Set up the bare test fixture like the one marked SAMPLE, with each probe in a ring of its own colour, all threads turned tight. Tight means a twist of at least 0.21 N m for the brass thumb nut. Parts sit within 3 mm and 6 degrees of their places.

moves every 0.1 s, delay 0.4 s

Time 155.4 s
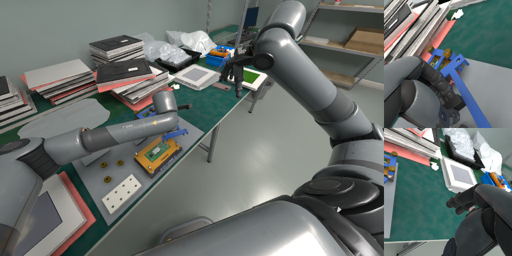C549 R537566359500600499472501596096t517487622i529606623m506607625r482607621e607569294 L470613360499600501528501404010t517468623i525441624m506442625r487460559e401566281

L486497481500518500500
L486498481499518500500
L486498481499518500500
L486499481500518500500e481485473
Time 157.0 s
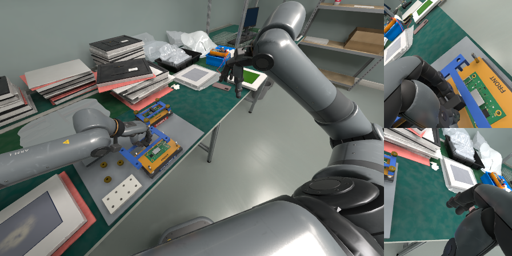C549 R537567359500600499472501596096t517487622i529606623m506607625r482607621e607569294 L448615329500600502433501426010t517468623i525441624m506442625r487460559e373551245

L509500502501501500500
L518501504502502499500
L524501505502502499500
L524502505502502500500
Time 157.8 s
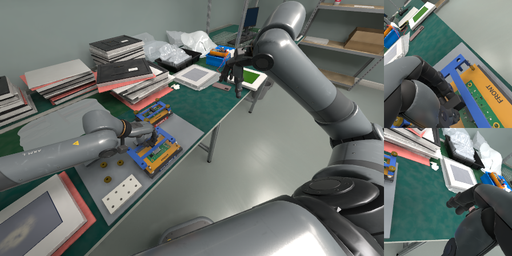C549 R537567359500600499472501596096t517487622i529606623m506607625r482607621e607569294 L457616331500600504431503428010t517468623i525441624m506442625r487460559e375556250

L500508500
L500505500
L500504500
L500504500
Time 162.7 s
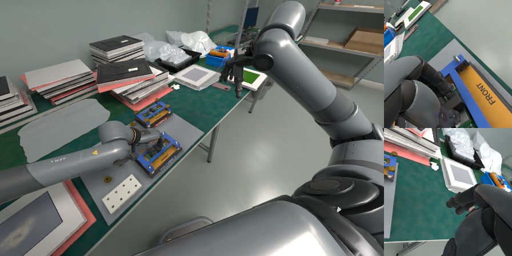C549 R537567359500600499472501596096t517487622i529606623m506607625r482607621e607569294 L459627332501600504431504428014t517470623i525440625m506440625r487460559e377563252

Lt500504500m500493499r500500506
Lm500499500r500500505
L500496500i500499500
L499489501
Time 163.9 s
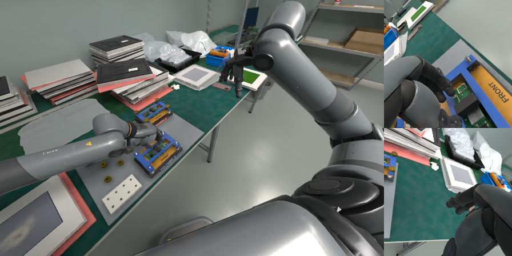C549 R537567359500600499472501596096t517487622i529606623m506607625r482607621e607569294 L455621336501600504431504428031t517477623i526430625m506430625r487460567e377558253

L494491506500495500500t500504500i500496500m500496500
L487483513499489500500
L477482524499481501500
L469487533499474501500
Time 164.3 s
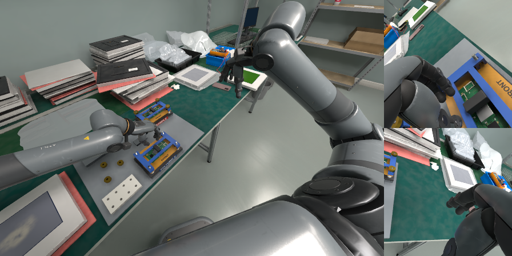C549 R537567359500600499472501596096t517487622i529606623m506607625r482607621e607569294 L454620337501600504431504428031t517477623i526430625m506430625r487460567e377557253

L464493538499470500500e505502511
L463498539500469500500e507505514
L463503539500469500500e509509516
L464507539500469500500e512510520
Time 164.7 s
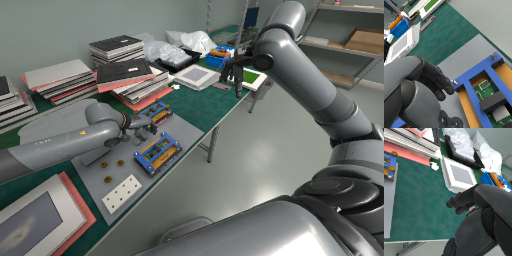C549 R537567359500600499472501596096t517487622i529606623m506607625r482607621e607569295 L446614345499600503447502415038t517480623i526426625m506426625r487460567e377556254

L464511538500469501500
L465515537500470501500
L466520536500471500500
L468525533500473500500
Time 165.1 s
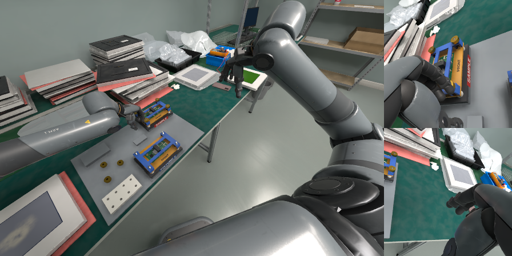C549 R537566359500600499472501596096t517487622i529606623m506607625r482607621e607569294 L431613362499600501490501400038t517481623i526426625m506426625r487460567e381559261

L474532527500478501500
L482535520500484501500
L490531511501491501500
L496524504501496501500e509507504
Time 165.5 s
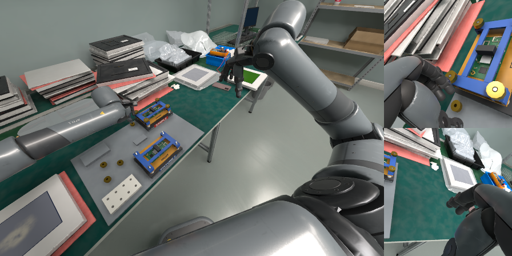C549 R537566359500600499472501596096t517487622i529606623m506607625r482607621e607568295 L416620378500600500534500406038t517481623i526426625m506426625r487460567e390565272

L499514500e504503502
hold
hold
hold
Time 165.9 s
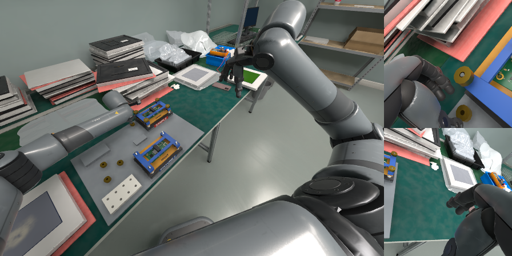C549 R537566359500600499472501596096t517487622i529606623m506607625r482607621e607568294 L409633385500600500552500415038t517481623i526426625m506426625r487460567e398571277

L500506499
L501511499
L501513499
L500511499
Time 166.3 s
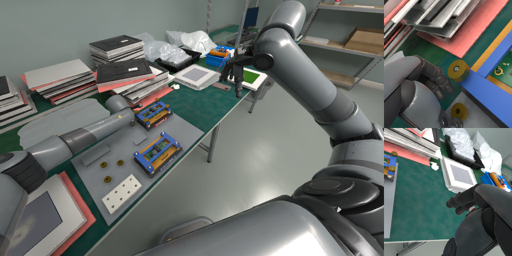C549 R537566359500600499472501596096t517487622i529606623m506607625r482607621e607569294 L409635385499600500553500415038t517481623i526426625m506426625r487460567e398571277

hold
hold
L500500500
L500500500
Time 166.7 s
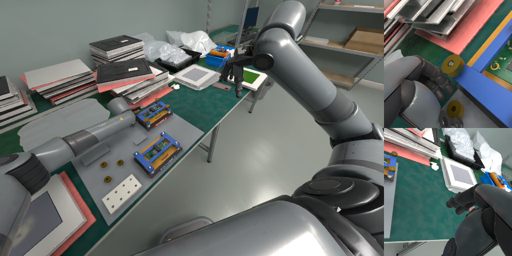C549 R537566359500600499472501596096t517487622i529606623m506607625r482607621e607569294 L409640385499600500553500415038t517481623i526426625m506426625r487460567e400574277

Lt500497500i500503500m500503500
Lt500494500i499505500m500506500
Li499505500
Lt500496500i499506500m500506500
Lt500497500i499506500m500506500
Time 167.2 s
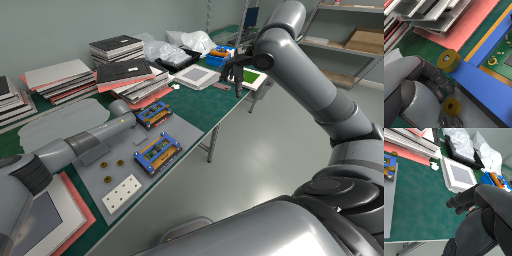C549 R537566359500600499472501596096t517487622i529606623m506607625r482607621e607569294 L409641385499600500553500415037t517480623i526427625m506426625r487460567e400574277

Lt500497500i499506500m500506500
Lt500496500i499506500m500506500
Lt500501500i500501500m500506500
Lt500498499i500503499m500501499
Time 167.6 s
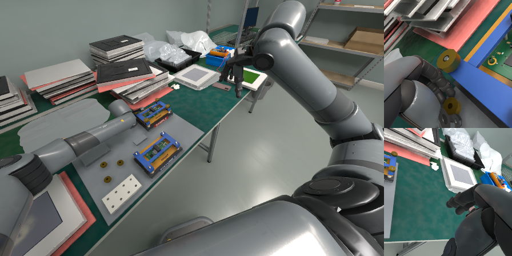C549 R537566359500600499472501596096t517487622i529606623m506607625r482607621e607569294 L409641385499600500553500415024t517475623i525434625m506434625r487460567e400574277

Lt501493498i500504498m500502498r500500499
Lt501490498i500504499r500500497
hold
L500498500i500504499r500500497
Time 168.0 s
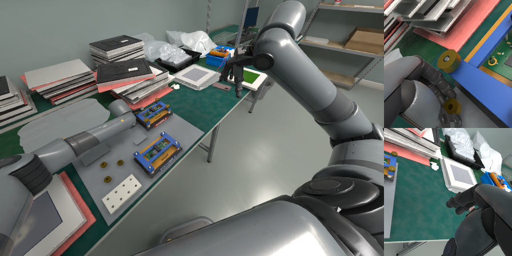C549 R537566359500600499472501596096t517487622i529606623m506607625r482607621e607569294 L409641385499600500553500415022t516476624i525436625m506439625r487460567e400574277

L500488500i500505499m500503499r500500497
L501476499r500500497
L506464497500501500500
L511457494r500500497
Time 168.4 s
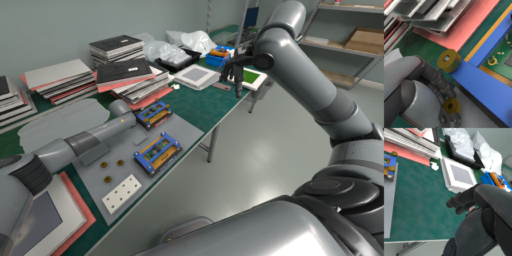C549 R537566359500600499472501596096t517487622i529606623m506607625r482607621e607569294 L409641385499600500553500415020t517474623i525436625m506438624r487460564e400574277

L519456490500502500500e488480496
L526461486500503500500t501491498i500506498m500504499r500499498e489482495
L531467481499504500500t501490498i499507498r500499498e491486495
L536472479499504499500m500504498e493490495
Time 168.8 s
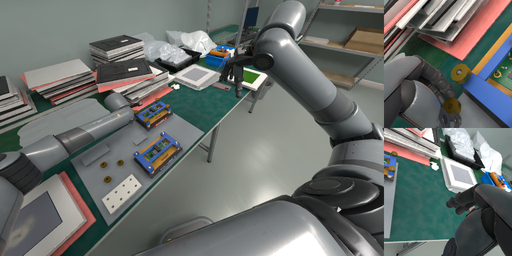C549 R537566359500600499472501596096t517487622i529606623m506607625r482607621e607569294 L412627383499600500552501415020t517474623i525436625m506438625r487460560e396569276

L539480478499505499500r500499499e496493498
L542485477499505500500e499496500
L543490476500505500500r500499499e501500501
L544495476500505500500e503501503
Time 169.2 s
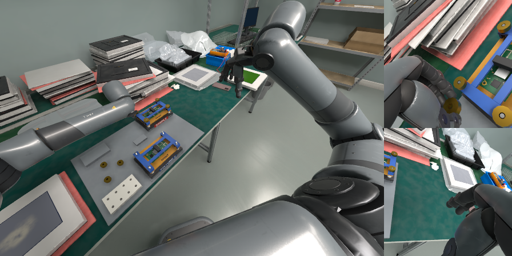C549 R537566359500600499472501596096t517487622i529606623m506607625r482607621e607569294 L424612376499600500548501412020t517474623i525437625m506438625r487459557e391562274

L543501475499505500500e505504504
L542504476499505499500e507505506
L538510478499504499500t500491498i500506498m500503499r500499500e508507506
L532515482500504500500t500493499i500505499m500502500
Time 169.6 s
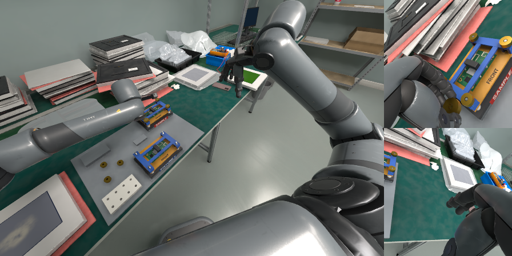C549 R537566359500600499472501596096t517487622i529606623m506607625r482607621e607569295 L442608365499600501541501409019t517474623i525437625m506439624r486458556e391562274

L521517488
L510517494
L503510498
hold
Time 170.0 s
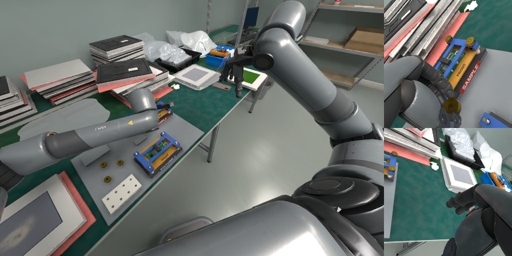C549 R537566359500600499472501596096t517487622i529606623m506607625r482607621e607569294 L458612356499600500535500406020t516474623i525437625m506438624r486457556e395565276

hold
L503504501
L505508502
L504509501500501500500
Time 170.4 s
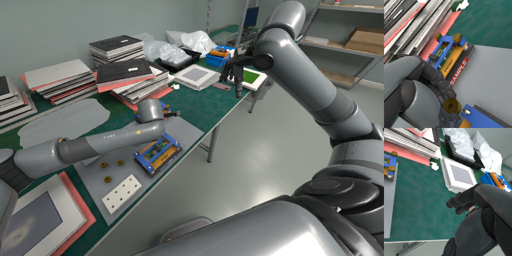C549 R537567359500600499472501596096t517487622i529606623m506607625r482607621e607569294 L461616354499600500534500406020t516474624i525436625m506438625r486457556e396568277

L502507501
L500506500
L500505499
L500505499
L500505500
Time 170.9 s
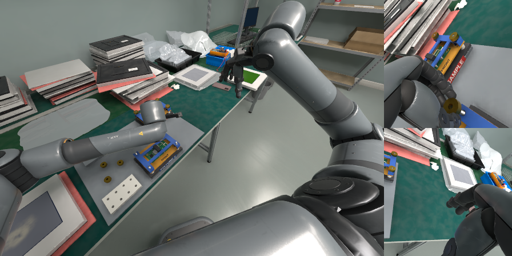C549 R537567359500600499472501596096t517487622i529606623m506607625r482607621e607569294 L462619355499600500534500406020t516474624i525436625m506438625r486457556e397569277

L500505500
L500505500
L500504500
hold
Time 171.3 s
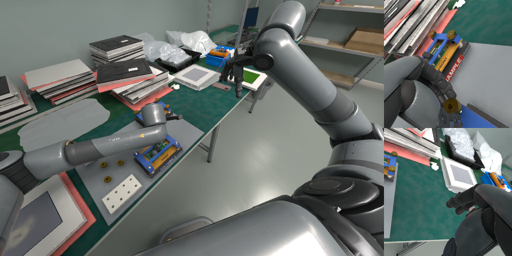C549 R537567359500600499472501596096t517487622i529606623m506607625r482607621e607569294 L462622355499600500534500406020t516474624i525436625m506438625r486457556e397571277

L500501500
hold
Lt502492498
hold
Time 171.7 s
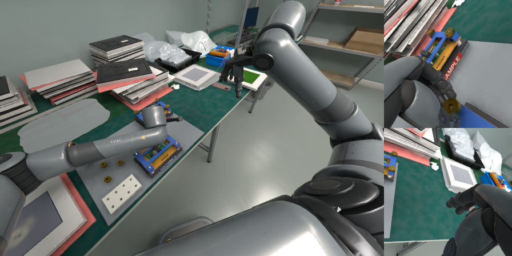C549 R537567359500600499472501596096t517487622i529606623m506607625r482607621e607569294 L462624355499600500534500406020t516474624i525437625m506438625r486457556e398571277

Lt502494499i500504499m500502499
Lt500498500i500501500m500501500
Lt500501500i500499500m500499500
Lt500501500i500499500m500498500
Lt500502500i500498500m500498500
Lt500502500i500497500m500497500
Lt500505500i501493500m500493500r500501502
Lt500503500m500493500r500501505
Lt501500500r500501505
Lr500501505
L502500501i500500499r500501505
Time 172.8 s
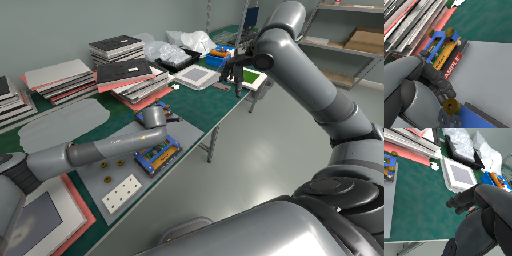C549 R537567359500600499472501596096t517487622i529606623m506607625r482607621e607569294 L462624355499600500533500406026t516477624i525433625m506435625r486457556e398571277

L509500509m500500499r500501504
L514500515r500501503e515497514
L498499511
L477499501
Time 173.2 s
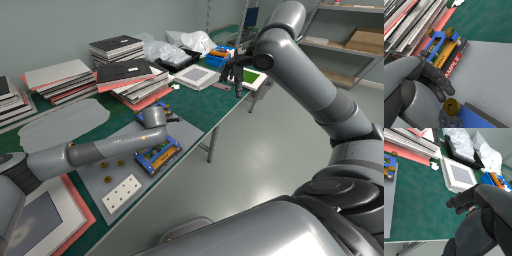C549 R537567359500600499472501596096t517487622i529606623m506607625r482607621e607569294 L462624355499600500534500406033t517478624i526428625m506429625r487458563e398571277

L469499487
L471500478t495495499
R496500500 L488501478t495492498
L511501482t499497499
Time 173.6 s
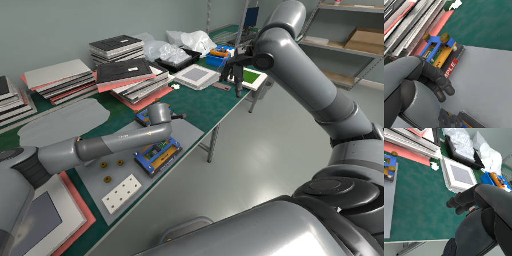C549 R537566359500600499472501596096t517487622i529606623m506607625r482607621e606568294 L463623359499600500533500406034t520480624i526429624m506429624r487460566e398570278

R503501501 L529500494e514502513
L536500507t501501500
L532500516t501501501i499507500
R502500499 L519500521i499507500m500503500
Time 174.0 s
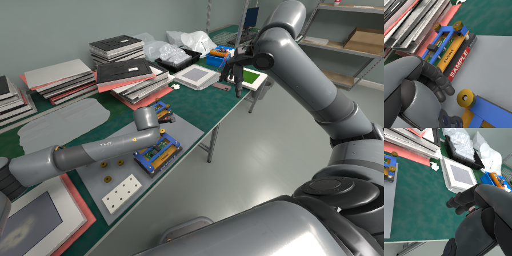C549 R536566359500600499472501596096t517487622i529606623m506607625r482607621e608568295 L457624351500600500534501406032t516477623i526429624m506429624r487460566e394571273

L498500519i500502500m500505500
R500499499 L478500512m500502500
R497499499 L466500499i500499500
L467500486e475494480
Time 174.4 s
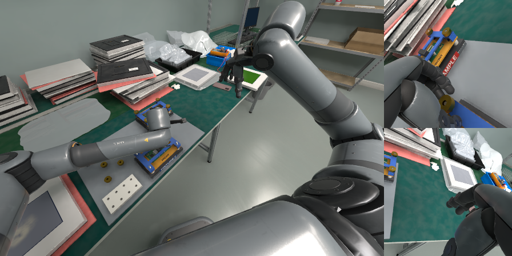C549 R537567359500600499472501596096t517487622i529606623m506607625r482607621e607569294 L468624355499600500534500406034t517477623i526428625m506426625r487460566e402572280

R498499500 L475501479t494496499
L492500477t495493499m500499500
R499501501 L514501484t499498499
L530500495
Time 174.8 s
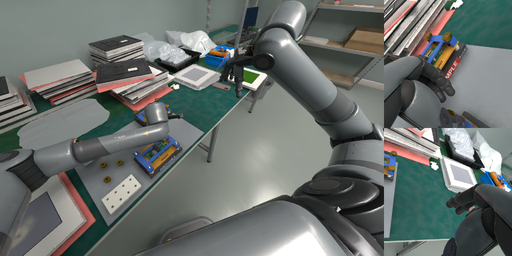C549 R537567359500600499472501596096t517487622i529606623m506607625r482607621e607569294 L460624357500600500533500406037t522483625i526429625m506429625r487460566e395570275

R503500500 L535500509
L533500518i499507499e527501523
R503500499 L517500521i499507499e518497516
L496500520i500502499m500505499
